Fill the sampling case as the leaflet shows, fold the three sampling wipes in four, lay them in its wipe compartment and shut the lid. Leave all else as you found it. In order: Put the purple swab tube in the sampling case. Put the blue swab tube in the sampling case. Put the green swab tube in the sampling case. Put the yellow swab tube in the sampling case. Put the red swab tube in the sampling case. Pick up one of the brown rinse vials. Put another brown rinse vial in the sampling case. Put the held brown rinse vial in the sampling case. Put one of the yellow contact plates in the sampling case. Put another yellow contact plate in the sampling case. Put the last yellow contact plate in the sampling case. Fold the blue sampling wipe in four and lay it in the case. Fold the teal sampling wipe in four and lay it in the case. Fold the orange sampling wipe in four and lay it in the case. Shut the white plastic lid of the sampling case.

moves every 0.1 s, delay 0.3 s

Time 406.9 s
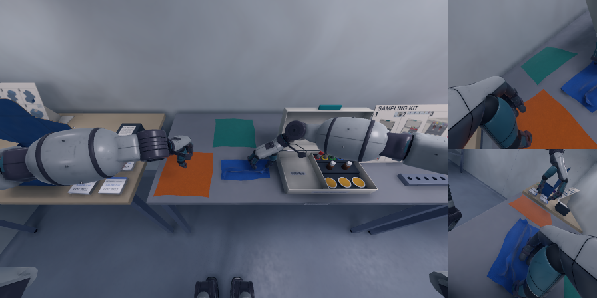C550 R548662358500600500400500500045t521526653i530591655m505591655e647565289 L457638350500600500486500401042t521473653i530411654m506411654e345568281 E500550

R501504500
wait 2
Rt500502499i500498500m500499500
Rt500506500i500495500m500495500
R501503500
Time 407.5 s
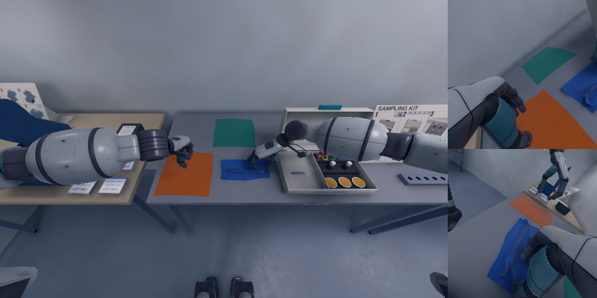C550 R548662358500600500400500500045t521525653i530591655m506591654e647565289 L457638350500600500486500401042t521473653i530411654m506411654e345568281 E500550

Ri500495500m500495500
Rt500505500i500495500m500495500
Rt500505500i500495500m500495500
Rt500505500i500495500m500495500
Rt500505500i500495500m500495500
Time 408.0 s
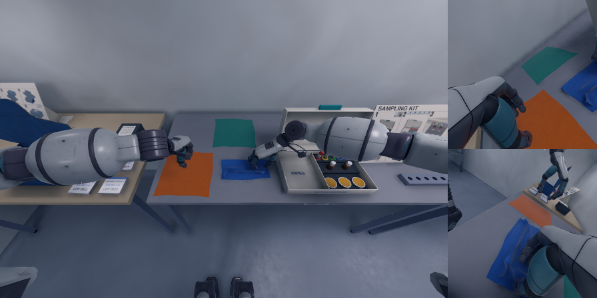C550 R548662358500600500400500500034t521530654i530585654m506585654e647565289 L457638350500600500486500401042t521473653i530411654m506411654e345568281 E500550

Rt500505500i500495500m500495500
Rt500505500i500495500m500495500
Rt501506500i500495500m500495500
Rt501506500i500495500m500495500
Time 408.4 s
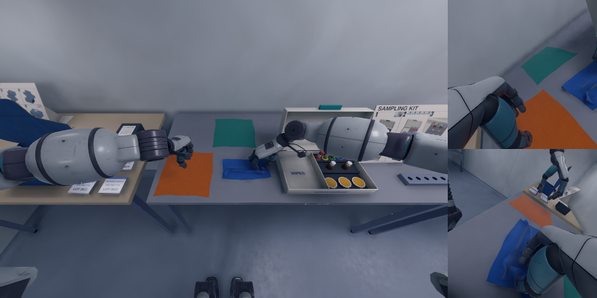C550 R548662358501600500400501500022t521536654i530579654m506579654e647565289 L457638350500600500486500401042t521473653i530411654m506411654e345568281 E500550

Rt501506500i500495500m500495500
Rt500506500i500495500m500495500
Rt500506500i500495500m500495500
Rt500506500i500495500m500495500
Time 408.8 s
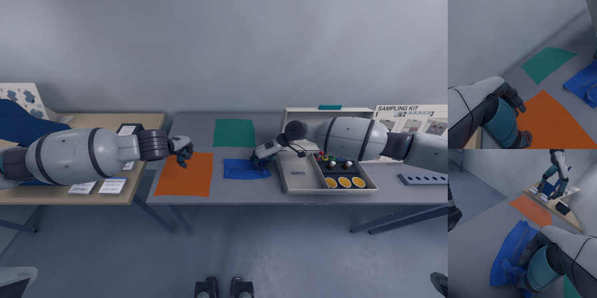C550 R548662358501600500400501500011t521542654i530573655m506573655e647565289 L457638350500600500486500401042t521473653i530411654m506411654e345568281 E500550

Rt500507499i500494500m500495500
Rt500507499i500494500m500495500
R501503499t500508499i500493499m500494500
R501503499t501508498i500494498m500497499
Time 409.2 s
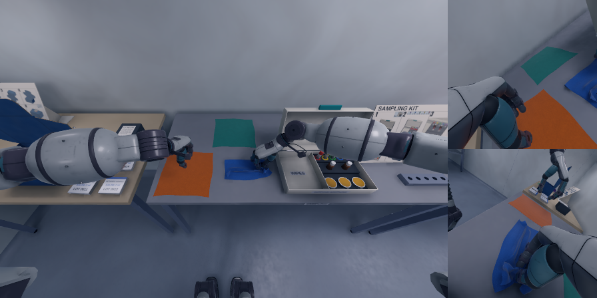C550 R548662358501600500400501500000t521547654i530568655m506567655e647565289 L457638350500600500486500401042t521473653i530411654m506411654e345568281 E500550

Rt502520493i499486495m501493497
Rt503531487i499479491m501490494
Rt504535486i498476490m501489494
hold
Ri493481491
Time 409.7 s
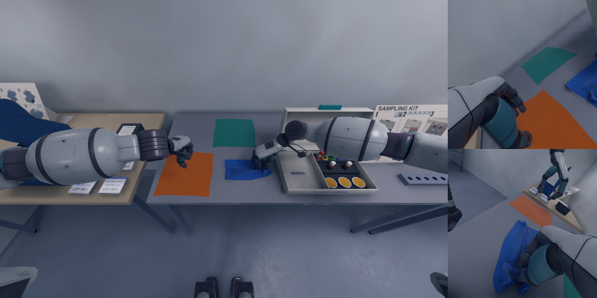C550 R548662358500600500400500500000t521548654i530567656m506564655e647565289 L457638350500600500486500401042t521473653i530411654m506411654e345568281 E500550

Rt504532486
Ri496478490
Rm502488494
Ri501476490
